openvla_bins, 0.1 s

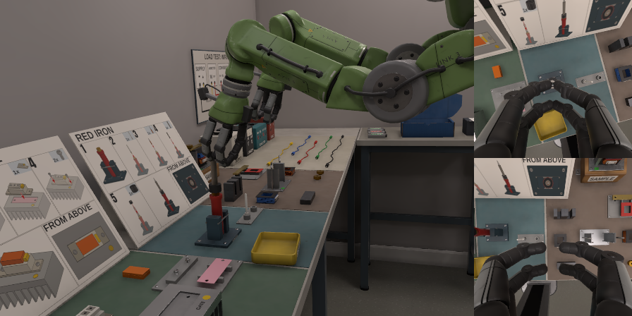R 70 -98 1125, -22 93 30, 33 -22 92, 17, tips 18 -17 131, 18 16 130, -18 16 130, -18 -16 130. L -37 -1 906, -22 89 40, 58 -21 79, 1, tips 18 7 147, 18 -9 147, -18 -5 145, -18 5 145. Base. Camera 382, -6 -98 -21

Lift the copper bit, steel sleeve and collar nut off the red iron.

128 128 128 128 128 128 35 128 128 128 128 128 128 128 128 128 128 128 128 128 128 128 128 128 128 0 128 128 128 128 128 128 128 128 128 128 128 128 128 128 128
